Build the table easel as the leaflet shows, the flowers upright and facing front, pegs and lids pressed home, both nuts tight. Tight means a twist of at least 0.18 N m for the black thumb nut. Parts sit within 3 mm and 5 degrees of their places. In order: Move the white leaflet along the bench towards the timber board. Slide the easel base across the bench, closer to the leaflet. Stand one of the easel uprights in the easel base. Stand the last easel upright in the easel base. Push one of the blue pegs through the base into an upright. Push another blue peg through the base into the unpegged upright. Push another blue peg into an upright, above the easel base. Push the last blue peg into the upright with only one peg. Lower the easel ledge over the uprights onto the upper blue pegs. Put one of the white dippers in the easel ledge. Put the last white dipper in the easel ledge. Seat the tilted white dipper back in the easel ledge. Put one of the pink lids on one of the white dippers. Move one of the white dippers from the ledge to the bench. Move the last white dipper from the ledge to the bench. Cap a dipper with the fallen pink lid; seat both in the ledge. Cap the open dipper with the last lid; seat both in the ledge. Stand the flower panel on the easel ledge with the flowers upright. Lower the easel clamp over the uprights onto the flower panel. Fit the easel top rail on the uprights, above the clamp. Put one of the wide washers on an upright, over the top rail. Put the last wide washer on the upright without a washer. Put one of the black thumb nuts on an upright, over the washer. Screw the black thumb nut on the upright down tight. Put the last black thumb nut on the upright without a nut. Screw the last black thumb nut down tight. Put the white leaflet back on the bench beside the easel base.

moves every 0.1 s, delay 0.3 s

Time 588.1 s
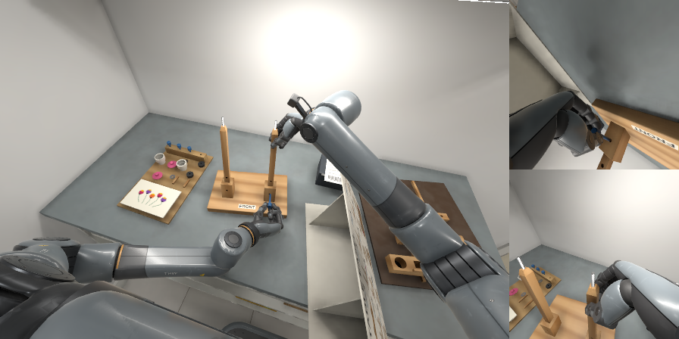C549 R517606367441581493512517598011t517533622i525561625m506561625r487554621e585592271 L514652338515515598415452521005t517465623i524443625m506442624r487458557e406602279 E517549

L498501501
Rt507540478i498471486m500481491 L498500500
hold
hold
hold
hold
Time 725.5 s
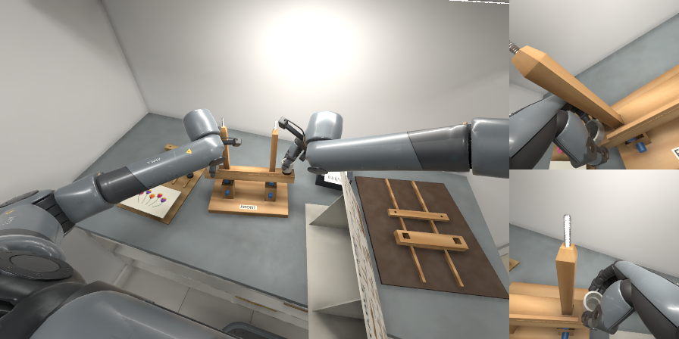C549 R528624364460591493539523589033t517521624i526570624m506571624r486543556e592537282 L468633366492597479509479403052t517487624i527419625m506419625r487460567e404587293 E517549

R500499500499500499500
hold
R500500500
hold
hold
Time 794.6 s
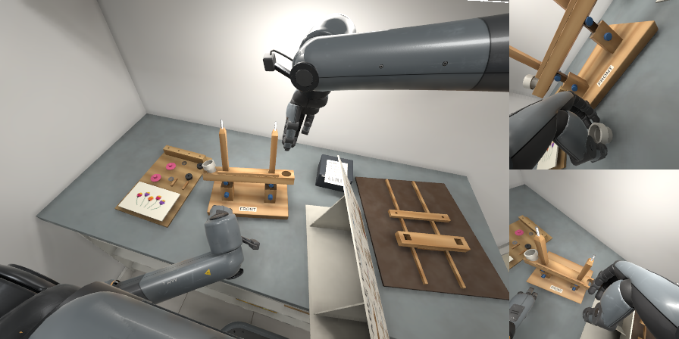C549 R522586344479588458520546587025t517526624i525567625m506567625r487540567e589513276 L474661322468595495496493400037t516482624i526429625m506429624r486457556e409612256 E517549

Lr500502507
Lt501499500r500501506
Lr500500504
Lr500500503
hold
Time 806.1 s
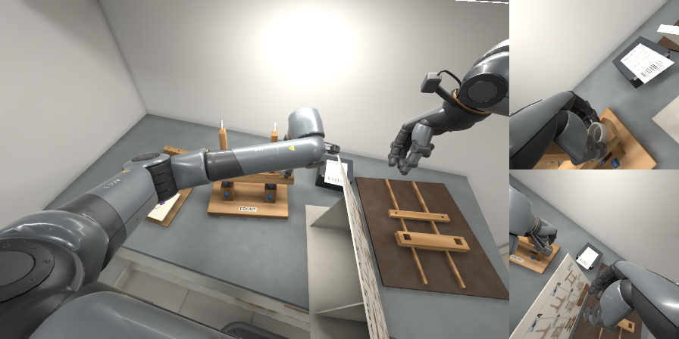C549 R582586326479588459520545587025t517526624i525567625m506567625r487540567e621521240 L529631359479595478486474404033t516480623i526431625m506430625r487458559e450585315 E517549

Lr500501502
hold
L499503500i500502499
Lt501495499r500500501
L499503500r500500501
hold
Lr500500501
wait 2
Lt501498500i500501500
Lt500500501i500501500m500501500
Lt500501500i500499500m500499500
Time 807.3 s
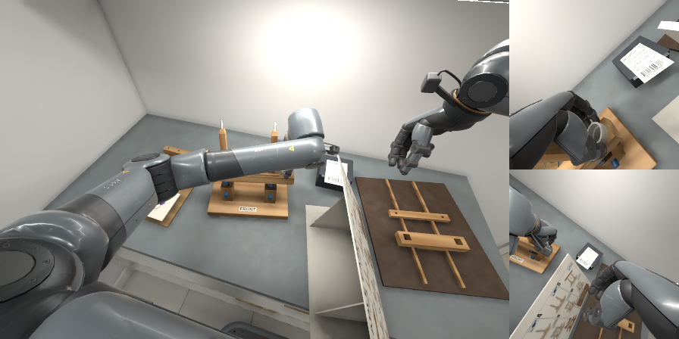C549 R582586326479588459520545587025t517526624i525567625m506567625r487540567e621521240 L529631359479595477486474404034t517481624i526431624m506430625r487459562e450585315 E517549

Lt500501500i500498500m500498500
Lt500502499i500497500m500497500
Lt500503500i500496500m500496500
Lt500504500i501492501m500492500r500500501
Lt500502500i501492501m500494500r500501503
Lt501500500i500495500r500501503
Lt500499500i500499500r500501503
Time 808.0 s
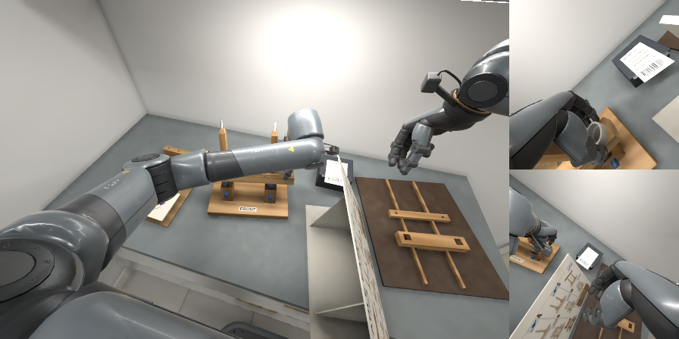C549 R582586325479588459520545587025t517526624i525567625m506567625r487540567e621521240 L529631359479595477486474404041t516485624i526427624m506427625r487459562e450585315 E517549

hold
Lr500500501
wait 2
L501498500
L501496500
L501493501
L502489503
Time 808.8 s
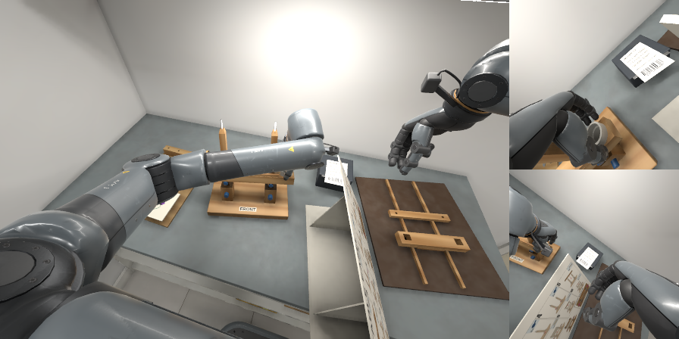C549 R582586325479588459520545587025t517526624i525567625m506567625r487540567e621521240 L529632359479595477486474404047t517485624i526421625m506422625r487460567e450586315 E517549

L503486504
L504485503
L503488502
L502492502
hold
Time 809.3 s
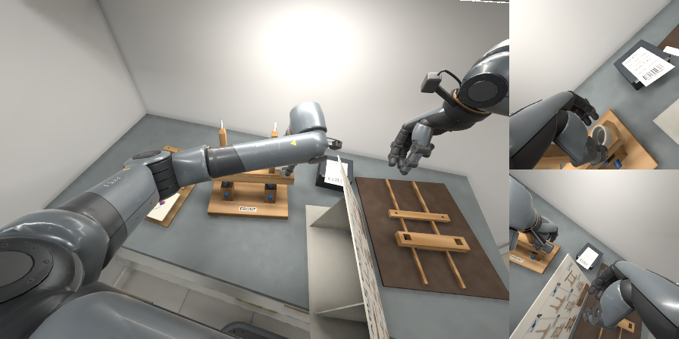C549 R582586325479588459520545587025t517526624i525567625m506567625r487540567e621521240 L530627360479595477486474404047t517485624i526421625m506422625r487460567e451584316 E517549

hold
L499500500
hold
hold
Lt500503501i500496501m500504498
Lt500511501i501487501m500520487
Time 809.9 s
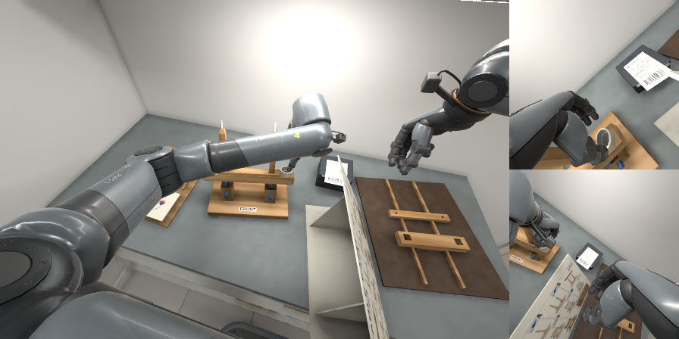C549 R582586325479588459520545587025t517526624i525567625m506567625r487540567e621521240 L531623361478595477486474404047t517485624i526421625m506422625r487460567e452582317 E517549

Lt500520500i502479500m500528472
Lt500523498i502479498m500527460
Lt500517497m500515468
Lt501509498
Lm500502493
Lm500500495
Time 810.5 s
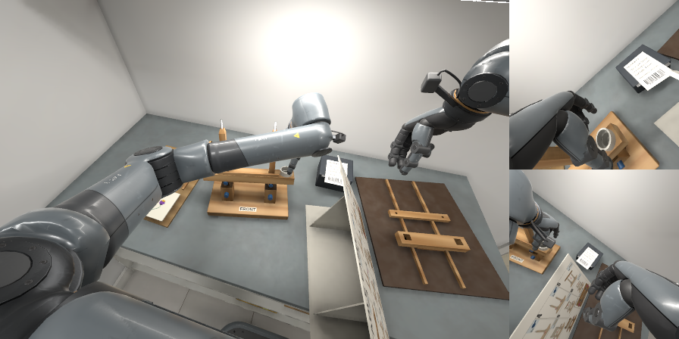C549 R582586325479588459520545587025t517526624i525567625m506567625r487540567e621521240 L531623361478595477486474404062t516504624i528400625m506451596r487460567e452582317 E517549

Lt500496501i500502501m500500496
L503498505500499498500t500491502i499508501
L505496512499497496500t500486502i499511501
L506492524498496493500t500488501i499512499
L504490534498495490500i499511494
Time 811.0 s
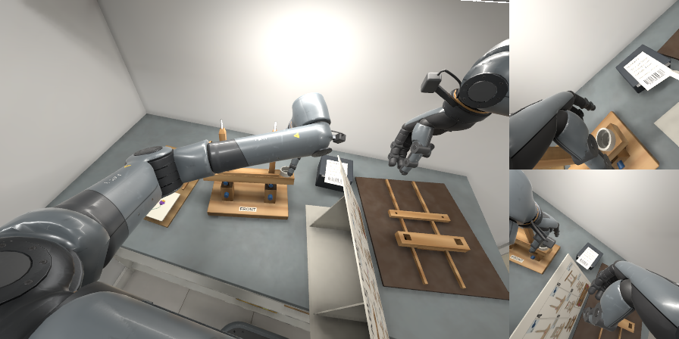C549 R582586325479588459520545587025t517526624i525567625m506567625r487540567e621521240 L531623361478595477486474404070t517512622i529396624m506456576r487460567e452582317 E517549

L493488540498493488500i499512488
L479488540498493488500i499512485
R499499500500500499500 L464490533500494490500t499499496i499510490e473496501
L452493524502494492500t500494491i499510495e461501498
L444496517502495494500t500489484e455504493
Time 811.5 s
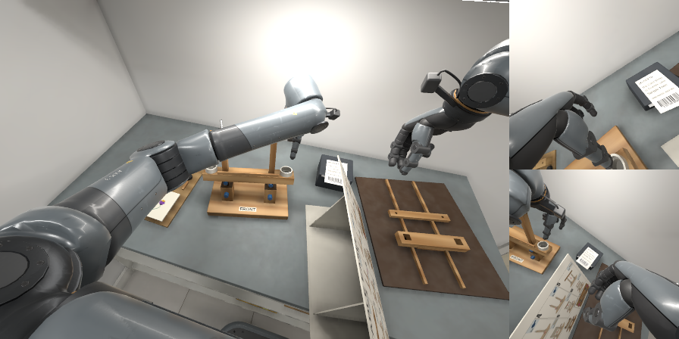C549 R582586325479588459520545587025t517526624i525567625m506567625r487540567e621521240 L532619375495596472491472404043t517496626i527416619m506456575r487460567e454579318 E517549

L442498511502497496500t500490486i499505500
L442500507503497497500t500491491i500504500
L442502504503497499500t500490497
L442502502503497500500t500497500
L441503501504497500500t500499500i500504499m500500498r500500499
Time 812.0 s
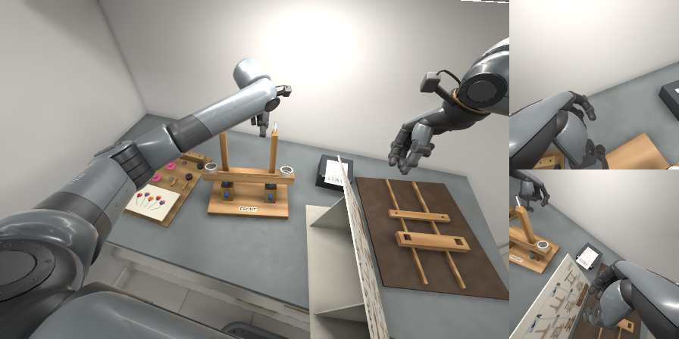C549 R582586326479589459520545587025t517526624i525567625m506567625r487540567e621521240 L507616389511596474496475403026t517486610i526430609m506456575r487460567e435580316 E517549

L442506499504496501500t500499500i500500501m500500499r500499500
L442508498504496502500t500496500i500499500m500500501r500500501
L444510496505495503500t500495500m500500501r500500501e466494475
L445513494505494505500t500499499i500501499e469493474
L447518492505492507500t500499500i500499500e475495475
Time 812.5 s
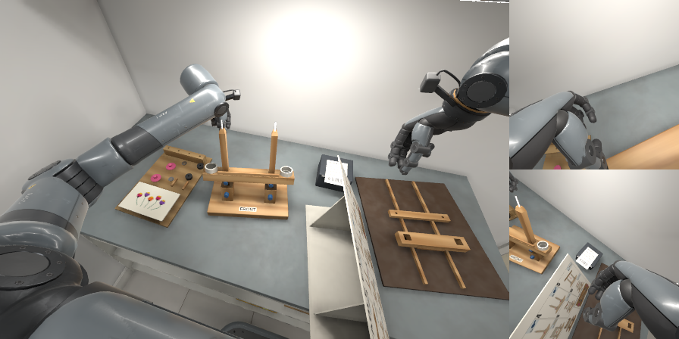C549 R582586326479589459520545587025t517526624i525567625m506567625r487540567e621521240 L475618390513598482503482402017t517479608i526435609m506456574r487460566e412581304 E517549

L450523490505489509500t500499500i500501500r500500499
L453529488503486511500t501496499i500503499m500500498r500500498
L456532486502484512500t500499500i500500501m500501500r500500499
L457533485500482513500m500500501r500500501
L457533485499481513500i500498501m500500501r500500501
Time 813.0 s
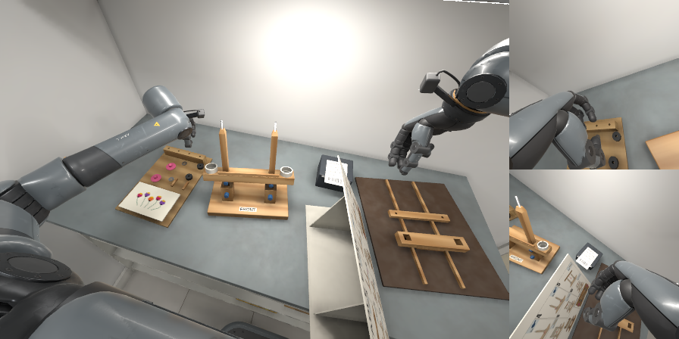C549 R582586326479589459520545587025t517526624i525567625m506567625r487540567e621521240 L445627387504600493518492402014t517475608i526433609m506456575r487460567e397579290 E517549

L455532486498481512500
L454529486497482510500
L458524487496485509500e501504499
L463520489497487507500e501502501
L474514493498491505500
